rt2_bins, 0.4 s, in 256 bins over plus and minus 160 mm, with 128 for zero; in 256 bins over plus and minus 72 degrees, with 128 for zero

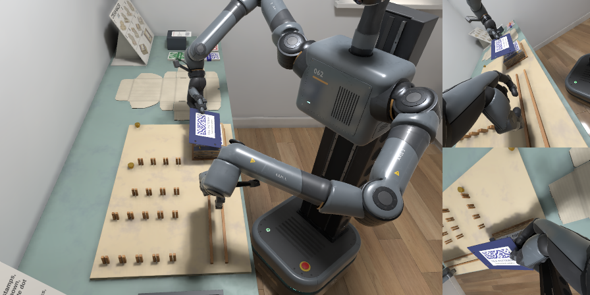R 362 -368 131, 20 93 -31, 13 -34 -93, 0, tips 16 40 123, 24 52 124, 6 52 124, -14 43 56. L 538 -36 79, -2 0 -100, 36 93 -1, 12, tips 17 -26 107, 26 -67 109, 6 -44 74, -13 -40 67. Base. Camera 924 459 814, -48 -59 -65, -80 60 3

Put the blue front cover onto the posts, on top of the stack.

0 109 120 116 138 148 127 255 128 128 128 128 128 128 128 128 128 128 128 128 128 128 128 128 128 128 222 128 128 128 128 128 128 128 128 128 128 128 128 128 128 128
